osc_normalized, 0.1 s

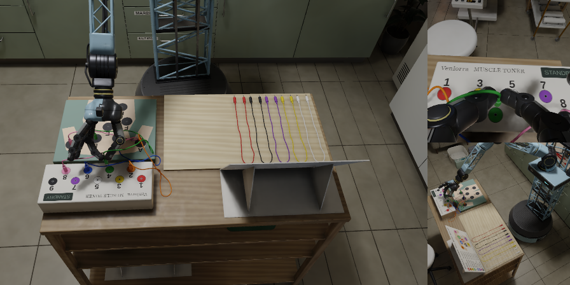R 945 -395 958, 72 -12 -69, -14 -99 2, 1, tips 0 -13 176, 30 95 176, 0 11 178, -30 95 176. Base. Camera 1691 -246 1970, -58 16 -80, 19 98 6

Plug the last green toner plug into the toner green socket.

[0.009, -0.003, -0.015, 0.000, 0.000, 0.000, 1.00, 0.000, 0.000, 0.000, 0.000, 0.000, 0.000, 0.000, 0.000, 0.000, 0.000, 0.000, 0.000, 0.000, 0.000, 0.000]
